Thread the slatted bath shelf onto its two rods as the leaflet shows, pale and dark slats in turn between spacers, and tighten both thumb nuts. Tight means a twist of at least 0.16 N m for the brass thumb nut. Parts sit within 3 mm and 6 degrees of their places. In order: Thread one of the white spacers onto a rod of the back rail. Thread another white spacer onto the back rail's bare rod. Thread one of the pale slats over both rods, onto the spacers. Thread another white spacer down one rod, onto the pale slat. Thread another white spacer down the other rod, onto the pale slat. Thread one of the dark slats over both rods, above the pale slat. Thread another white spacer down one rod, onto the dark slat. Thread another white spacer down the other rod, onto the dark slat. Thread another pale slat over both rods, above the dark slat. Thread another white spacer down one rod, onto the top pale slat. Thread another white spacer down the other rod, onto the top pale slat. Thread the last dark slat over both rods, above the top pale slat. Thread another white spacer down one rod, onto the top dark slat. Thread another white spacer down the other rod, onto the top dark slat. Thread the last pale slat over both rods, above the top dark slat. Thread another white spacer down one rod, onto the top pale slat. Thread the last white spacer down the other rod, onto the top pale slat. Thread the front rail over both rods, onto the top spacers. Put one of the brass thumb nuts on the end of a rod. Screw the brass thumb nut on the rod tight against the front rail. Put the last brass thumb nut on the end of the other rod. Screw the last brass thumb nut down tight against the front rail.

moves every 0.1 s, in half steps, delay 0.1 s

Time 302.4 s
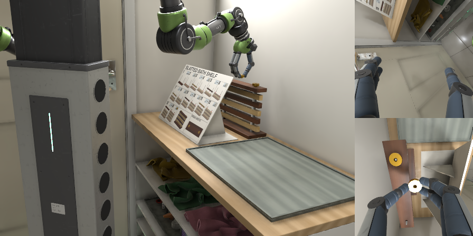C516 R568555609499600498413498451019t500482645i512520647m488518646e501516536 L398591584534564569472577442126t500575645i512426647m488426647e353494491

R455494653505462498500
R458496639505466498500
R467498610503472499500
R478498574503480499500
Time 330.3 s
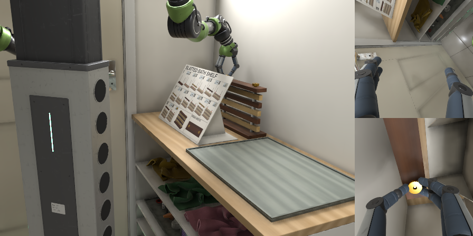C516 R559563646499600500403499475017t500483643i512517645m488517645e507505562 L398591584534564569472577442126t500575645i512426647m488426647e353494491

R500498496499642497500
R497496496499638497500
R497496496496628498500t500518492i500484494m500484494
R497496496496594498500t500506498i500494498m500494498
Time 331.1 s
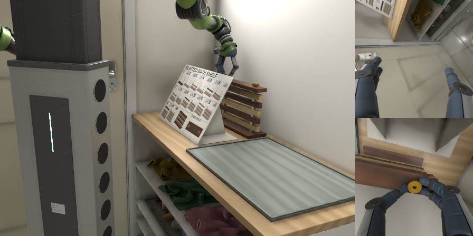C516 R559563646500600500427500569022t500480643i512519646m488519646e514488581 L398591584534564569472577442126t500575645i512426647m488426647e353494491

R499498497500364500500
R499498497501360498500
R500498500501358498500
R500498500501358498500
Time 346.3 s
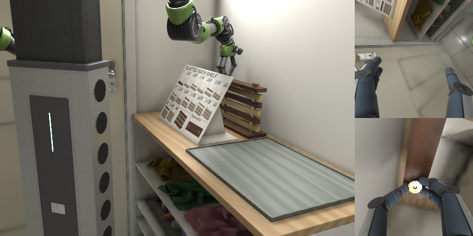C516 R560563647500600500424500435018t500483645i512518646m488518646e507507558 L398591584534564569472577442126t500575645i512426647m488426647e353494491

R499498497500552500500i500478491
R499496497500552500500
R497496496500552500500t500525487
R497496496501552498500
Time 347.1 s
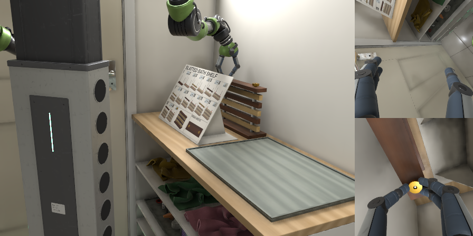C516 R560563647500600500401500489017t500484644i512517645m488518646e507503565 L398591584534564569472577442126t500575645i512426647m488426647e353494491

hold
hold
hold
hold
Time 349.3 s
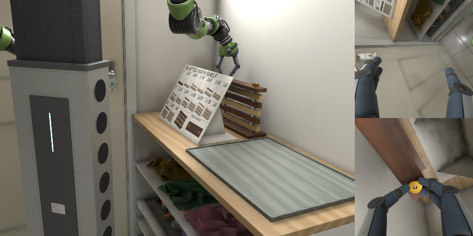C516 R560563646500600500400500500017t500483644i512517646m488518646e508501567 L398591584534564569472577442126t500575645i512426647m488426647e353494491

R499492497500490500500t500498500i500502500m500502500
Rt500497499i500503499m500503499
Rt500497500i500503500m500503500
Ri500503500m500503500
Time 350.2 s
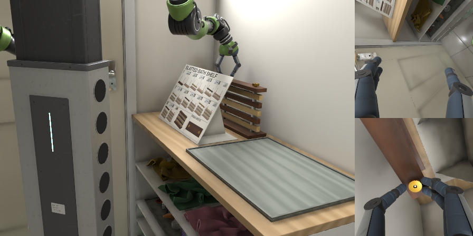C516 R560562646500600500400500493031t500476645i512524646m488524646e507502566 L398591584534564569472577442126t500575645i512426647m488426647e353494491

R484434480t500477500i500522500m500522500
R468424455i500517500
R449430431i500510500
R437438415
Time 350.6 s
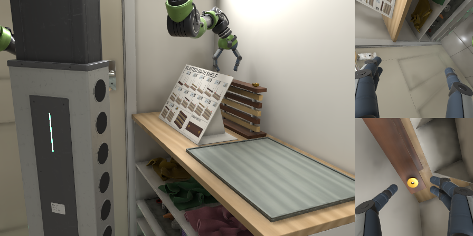C516 R558553644501600500400501493072t500454645i512544646m488544647e506504563 L398591584534564569472577442126t500575645i512426647m488426647e353494491

R432450408m500502500
R430464407
R437480415
R449492431
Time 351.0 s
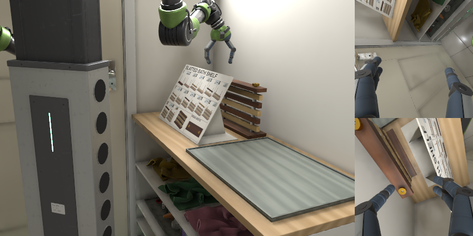C516 R547544629501600501400501493079t500451645i512547646m488548646e499512550 L398591584534564569472577442126t500575645i512426647m488426647e353494491

R462498449
R474500468
R484500480
R492500489
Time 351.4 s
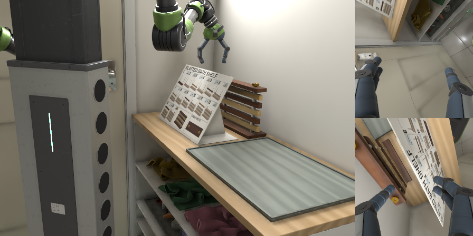C516 R539543620501600500400501493079t500451645i512547646m488548646e494515541 L398591584534564569472577442126t500575645i512426647m488426647e353494491

hold
hold
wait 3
R501502498
hold
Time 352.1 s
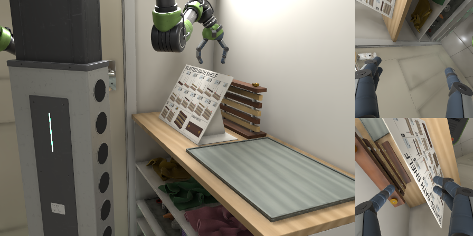C516 R538543619500600500400500493079t500451645i512547646m488548646e494515540 L398591584534564569472577442126t500575645i512426647m488426647e353494491

hold
hold
hold
hold
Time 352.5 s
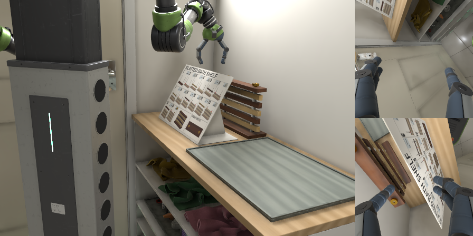C516 R538543619500600500400500494079t500451645i512547646m488548646e494515540 L398591584534564569472577442126t500575645i512426647m488426647e353494491

hold
hold
hold
hold
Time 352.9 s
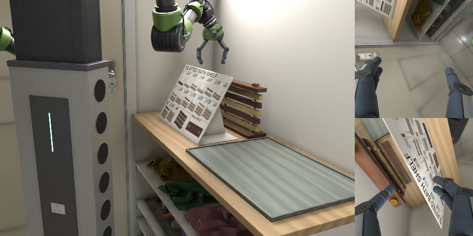C516 R538543619500600500400500493079t500451645i512547646m488548646e494515540 L398591584534564569472577442126t500575645i512426647m488426647e353494491

hold
hold
hold
hold
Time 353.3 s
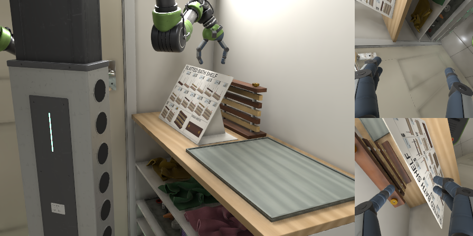C516 R538543619500600500400500493079t500451645i512547646m488548646e494515540 L398591584534564569472577442126t500575645i512426647m488426647e353494491

done
